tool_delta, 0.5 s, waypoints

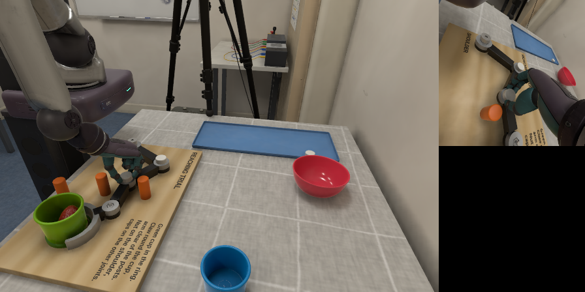R -243 437 562, 0 100 0, 65 0 76, 22, tips 14 28 124, 24 66 125, 5 65 124, -10 42 56, -22 42 51. Base. Camera 498, 1 52 85, 100 -1 0

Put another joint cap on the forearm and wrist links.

R500497510500500500485t505535485i497480493m501485494r500499500l501499501 B500500500
